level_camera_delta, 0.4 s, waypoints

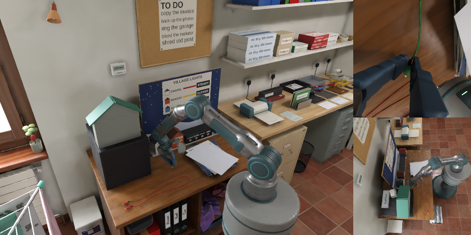R -26 1061 1224, 35 93 -8, 91 -36 -20, 10. Base. Camera 1106, 0 50 86, 100 1 0

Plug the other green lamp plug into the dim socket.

R494494505500581501497 B500501500
